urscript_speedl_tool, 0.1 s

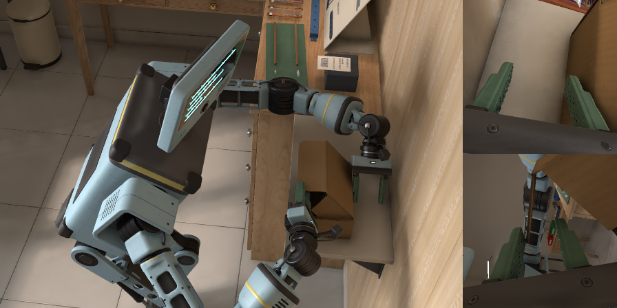R 201 1251 1018, 9 0 100, 39 92 -4, 36. L 400 1357 1079, -7 71 -70, -100 0 10, 60. Base. Camera 1417, 1 74 68, 100 -1 0

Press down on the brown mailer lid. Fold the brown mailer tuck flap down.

speedl(in_tool([0.005, -0.027, -0.086, 0.00, 0.00, 0.00]), a=5) # right
rq_move(172) # right
speedl(in_tool([0.000, 0.000, 0.000, 0.00, 0.00, 0.00]), a=5) # left
rq_move(117) # left
set_base([0.000, 0.000, 0.00])
